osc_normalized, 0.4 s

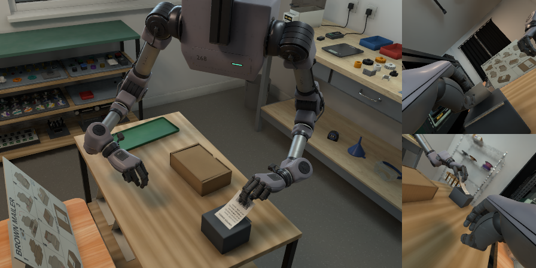R 327 -183 862, 6 40 -92, 25 88 40, 15, tips 15 32 124, 22 62 125, 5 62 125, -11 40 66, -27 38 60. L 318 181 901, 62 -45 -64, -52 38 -76, 0, tips 15 -42 123, 21 -54 125, 5 -53 124, -12 -43 56, -28 -40 51. Base. Camera 1237 332 1742, -80 -27 -54, -34 94 4

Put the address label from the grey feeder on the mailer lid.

[0.000, 0.000, 0.000, 0.000, 0.000, 0.000, 0.69, 0.000, 0.000, 0.000, 0.000, 0.000, 0.000, 0.000, 0.000, 0.000, 0.000, 0.000, 0.000, 0.000, 0.000, 0.000, 0.109, -0.076, 0.281, 0.000, 0.000, 0.000, 1.00, 0.000, 0.000, 0.000, 0.000, 0.000, 0.000, 0.000, 0.000, 0.000, 0.000, 0.000, 0.000, 0.000, 0.000, 0.000, 0.000, 0.000, 0.000]
